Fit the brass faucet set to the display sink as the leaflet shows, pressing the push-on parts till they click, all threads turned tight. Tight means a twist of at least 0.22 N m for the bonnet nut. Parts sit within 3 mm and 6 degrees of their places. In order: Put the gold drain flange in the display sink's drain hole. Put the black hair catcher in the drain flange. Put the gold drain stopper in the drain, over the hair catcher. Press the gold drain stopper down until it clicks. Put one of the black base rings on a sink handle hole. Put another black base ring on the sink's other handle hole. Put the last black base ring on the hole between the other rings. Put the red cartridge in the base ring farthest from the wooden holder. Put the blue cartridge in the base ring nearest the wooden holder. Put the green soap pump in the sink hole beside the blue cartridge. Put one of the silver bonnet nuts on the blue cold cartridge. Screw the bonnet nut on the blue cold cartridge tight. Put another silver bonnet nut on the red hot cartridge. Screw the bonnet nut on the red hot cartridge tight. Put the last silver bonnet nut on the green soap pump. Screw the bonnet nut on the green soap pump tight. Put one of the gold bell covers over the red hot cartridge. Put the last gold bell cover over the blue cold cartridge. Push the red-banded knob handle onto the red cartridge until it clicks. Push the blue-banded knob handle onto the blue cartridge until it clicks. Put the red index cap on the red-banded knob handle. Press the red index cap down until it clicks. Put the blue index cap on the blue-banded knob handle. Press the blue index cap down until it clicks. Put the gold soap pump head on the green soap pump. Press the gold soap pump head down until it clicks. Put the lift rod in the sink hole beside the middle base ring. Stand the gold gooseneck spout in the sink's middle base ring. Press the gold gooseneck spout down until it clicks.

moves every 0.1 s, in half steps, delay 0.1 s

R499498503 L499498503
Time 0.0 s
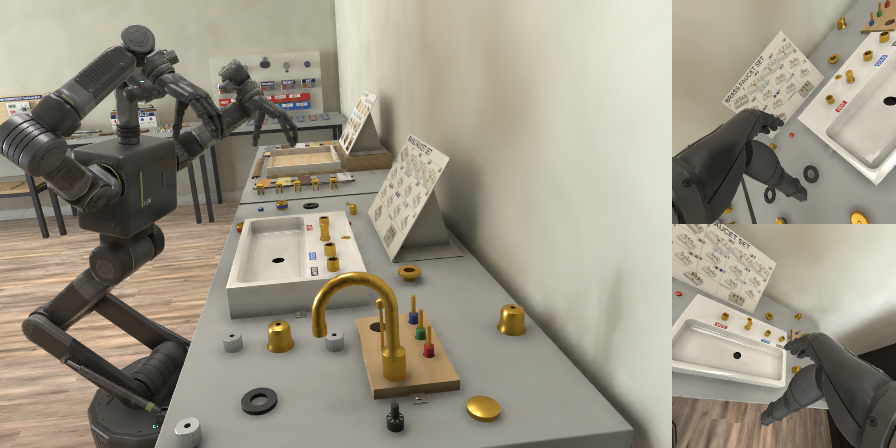C519 R418536525500600500598500478096t515488623i521606624m504606625r487607622l472604602e347530485 L449556605500600500403500522096t515512623i521394624m504394625r487393622l472396602e423533686

hold
Li501500500r500511501l500502501
L496498502i502500500m501500500r500542494l502524507
Lm502500500r502564467l506554496
Li502500500r503552448l507562468
Lr502524453l504539454
hold
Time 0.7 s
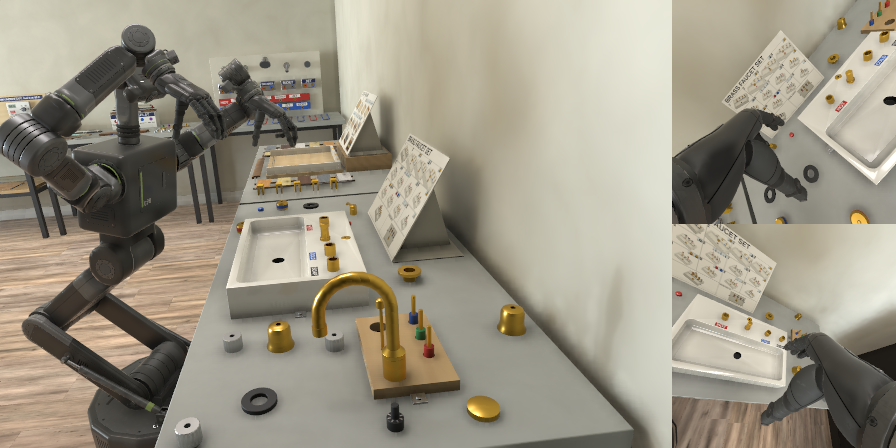C519 R418536525500600500598500478096t515488623i521606624m504606625r487607622l472604602e347530485 L449556605500600500402500522096t515512623i523395624m506394625r489456592l477449599e423533686

Ll500500485
Lr500500498l501500497
Lr500500498l501500498
Ri501500500r500489501l500498501 Ll501500498
Ri502500500m501500500r500458494l502476507
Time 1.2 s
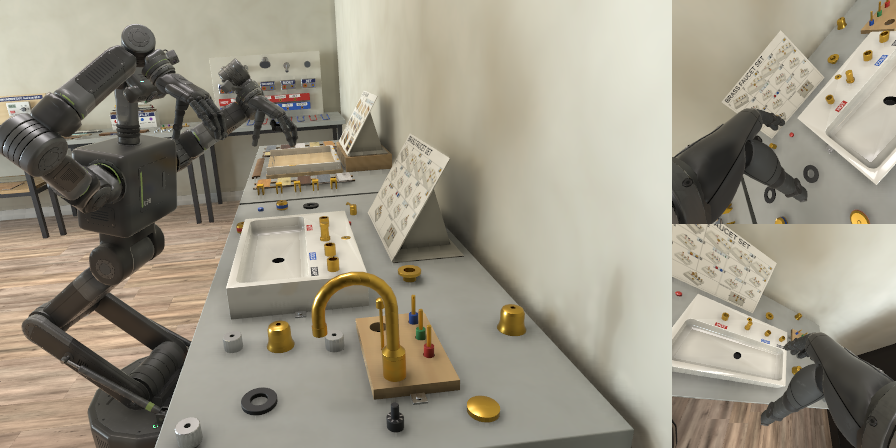C519 R418536525500600500598500478096t515488623i521606624m504606625r487606622l472604602e347530485 L449556605500600500403500522096t515512623i524395624m506394625r490460567l479461562e423533686

Rm502500500r502436467l506446496 Ll500500498
Rm502500500r503448447l507438468
Ri501500500r502475456l504461454
Rl502488462
hold
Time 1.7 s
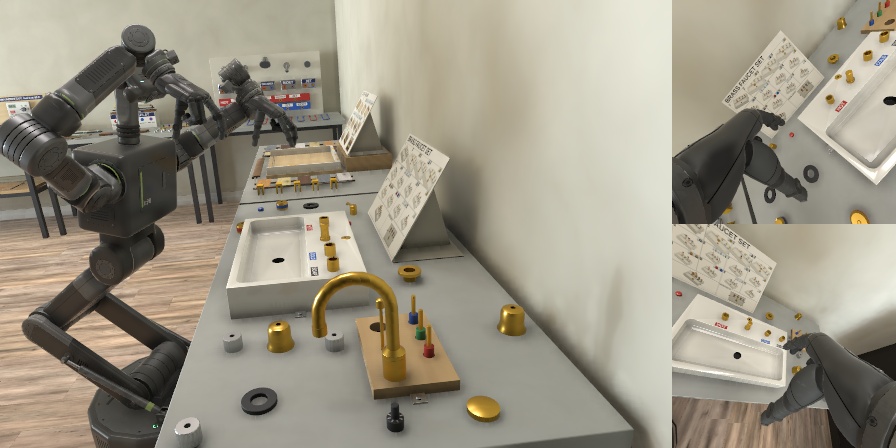C519 R418536525500600500598500478096t515488623i523605624m506606625r490539572l478538570e347530485 L449556605500600500403500522096t515512623i524395624m506394625r490460566l478461560e423533686

R496498502r500501495l501500494
Rr500500498l500500498 L499500503
R498500501r500500498e496494497 L499502503e499496503
Rr500500498e491488496 Le497488504
Rr500500498e488482495 Le494482506
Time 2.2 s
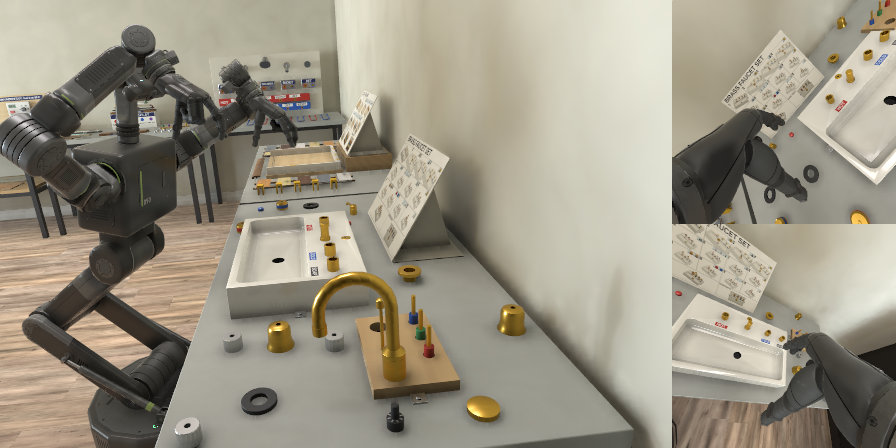C519 R418536525500600500598500478096t515488623i524605624m506606625r490539568l479539560e347530484 L449556605500600500403500522096t515512623i524395624m506394625r490460566l478461560e423533686

Re488480495 Le495480507
R499500503r500501499e485476494 Le495478507
Re485474494 Le494476506
R499498503e485476494 L499500503e496478505
Re488478495 L498498501e496480505
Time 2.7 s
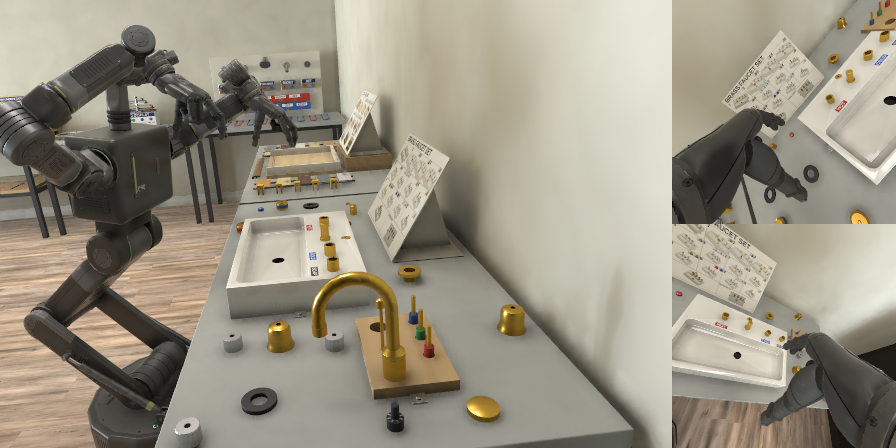C519 R418536525500600500598500478096t515488623i524605624m506606625r490540566l478539560e343524483 L449556605500600500402500522096t515512623i524395624m506394625r490460566l478461560e421527688

Re491484496 L498496501e497484504
R496496502 Le497490504
hold
hold
R499498503
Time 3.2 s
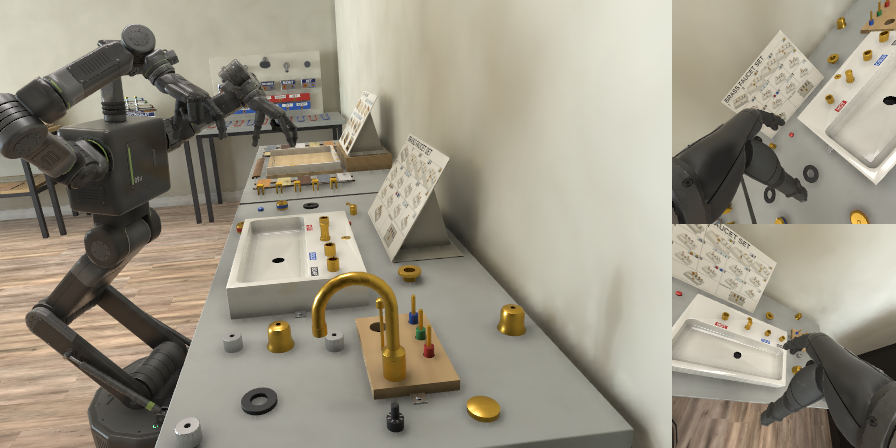C519 R418536525500600500598500478096t515488623i524605624m506606625r490540566l478539560e341520482 L449556605500600500403500522096t515512623i524395624m506394625r490460566l478461560e421523689

hold
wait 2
R497496504
R498498508504500500500
R500500516509500500500
R502504524516502500500e497500499
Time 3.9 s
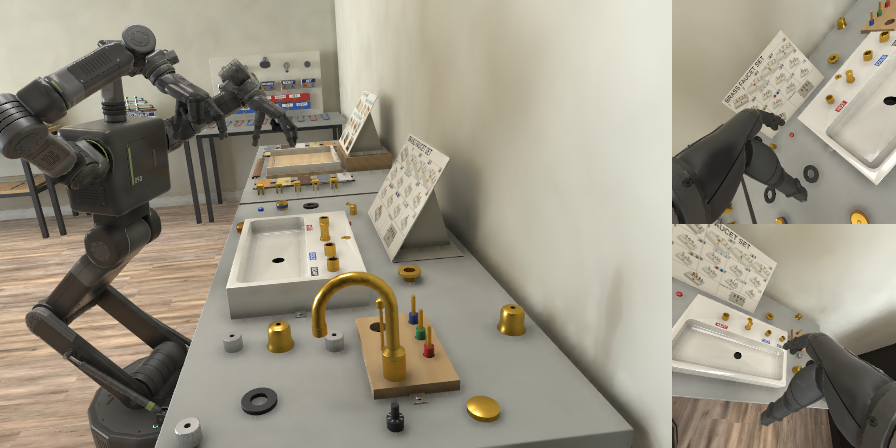C519 R418536526500600501598500478096t515488623i524605624m506606625r490540566l478539560e341521482 L449556605500600500402500522096t515512623i524395624m506394625r490460566l478461560e421523689

R503508535526504502500e496498500
R503508546533504502500e496502497
R502506554540506503500e496502497
R502504563549508505500e496502497
R502500570558512510500e496504497
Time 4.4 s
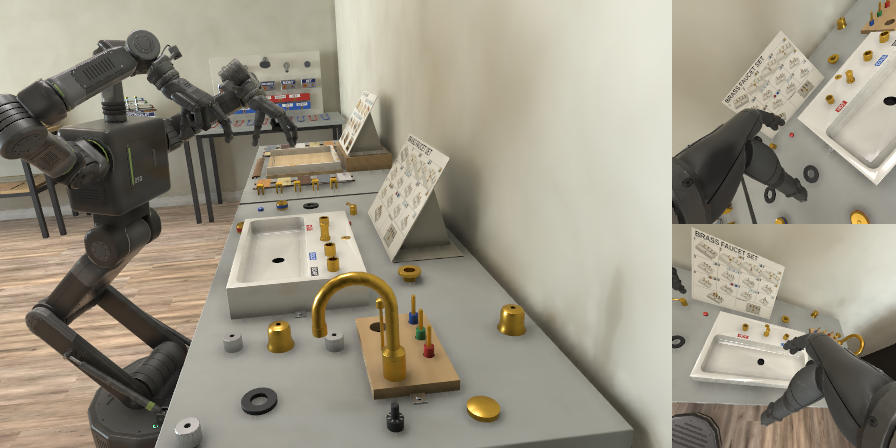C519 R419538536499597526597508476096t515488623i524605624m506606625r490540566l478539560e341521482 L449556605500600500403500522096t515512623i524395624m506394625r490460566l478461560e421523689

R503494576567516514500e498506496
R503484576573520517500e496506497
R504474575581524524500e495508496
R510462568587530530500e495508496
R518450558593534536500e495506496
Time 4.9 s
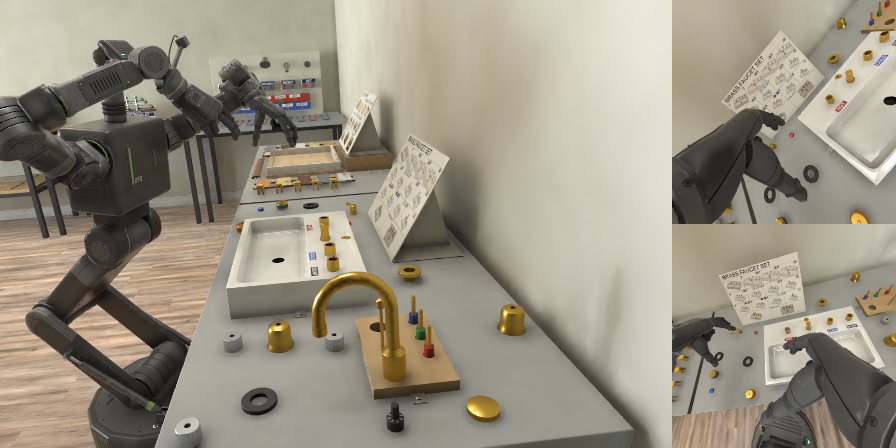C519 R421535557496563577589537474096t515488623i524605624m506606625r490540566l478539560e340522481 L449556605500600500403500522096t515512623i524395624m506394625r490460566l478461560e421523689

R527442545599540544500e495506496
R536436524606544552500e493508495
R549436498610548561500e494512494
R563442473616550567500e494512494
R573456446618552570500e495508496
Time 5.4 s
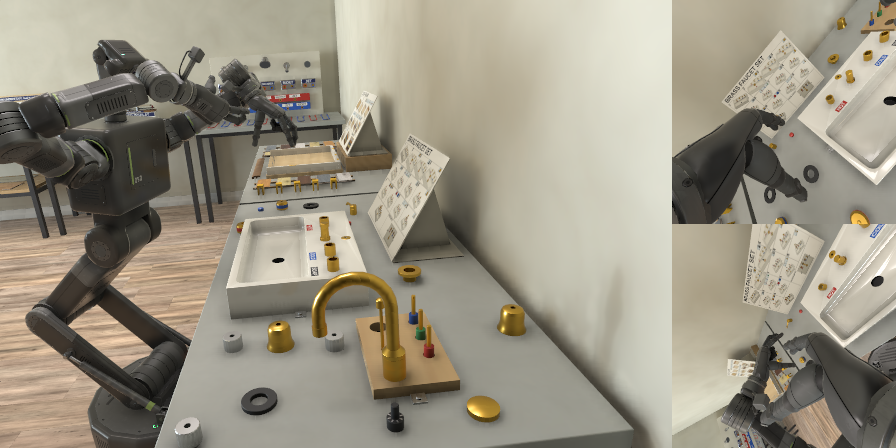C519 R430517566522482596557582503096t515488623i524605624m506606625r490540566l478539560e339524481 L449556605500600500403500522096t515512623i524395624m506394625r490460566l478461560e421523689

R577472424619554572500e494506497
R569482417614550568500e495502498
R555484425608544560500
R542484439598538551500
R530494447590534549500
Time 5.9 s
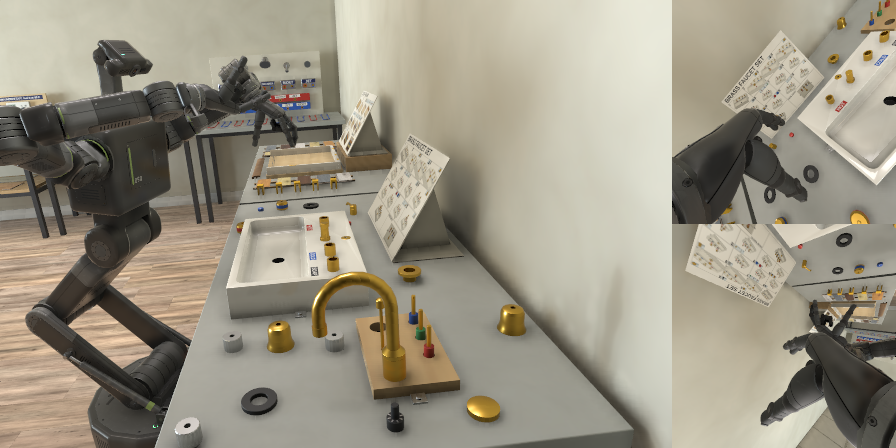C519 R451508545579444525524566571096t515488623i524605624m506606625r490540566l478539560e338525480 L449556605500600500403500522096t515512623i524395624m506394625r490460566l478461560e421523689

R525510450586534549500e504486507
R518528454585536552500e506490506
R509546459582536553500e507492505
R497558465577536554500
R485566472574538556500
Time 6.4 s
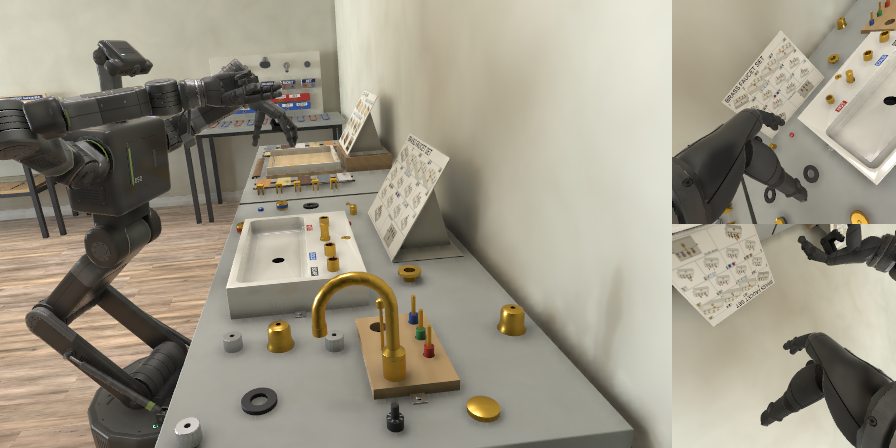C519 R458515529594491467534510593096t515488623i524605624m506606625r490540566l478539560e339522481 L449556605500600500402500522096t515512623i524395624m506394625r490460566l478461560e421523689

R474564469573542554500
R462544450574550548500
R448520430571558539500
R440504423565560531500e476514490
R435500431560556527500e475518488
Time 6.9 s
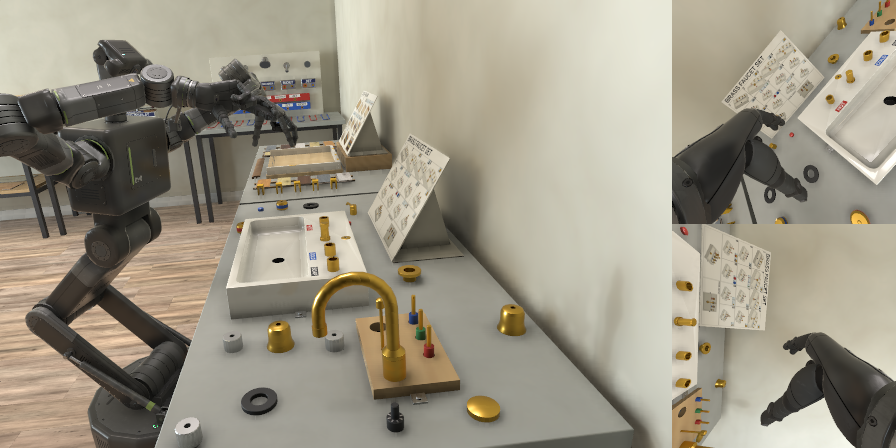C519 R449532516565557450572476565096t515488623i524605624m506606625r490540566l478539560e337520482 L449556605500600500403500522096t515512623i524395624m506394625r490460566l478461560e421523689

R433502443555550525500e476514490
R430500456552548524500e477512492
R432502467546544523500
R435502476541538521500
R439500483536532519500
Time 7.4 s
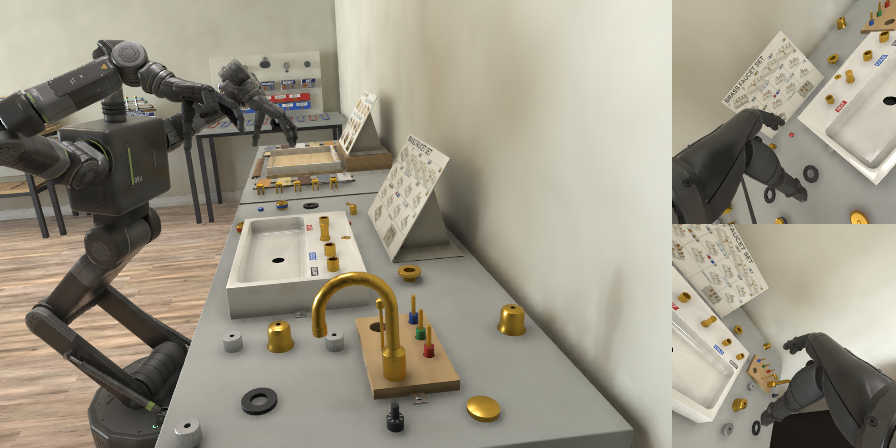C519 R430534503528590467596475513096t515488623i524605624m506606625r490540566l478539560e330524479 L449556605500600500402500522096t515512623i524395624m506394625r490460566l478461560e421523689

R444502489531528519500
R448504492528524519500
R454506495526520518500
R460508497522514515500
R468506499517510511500
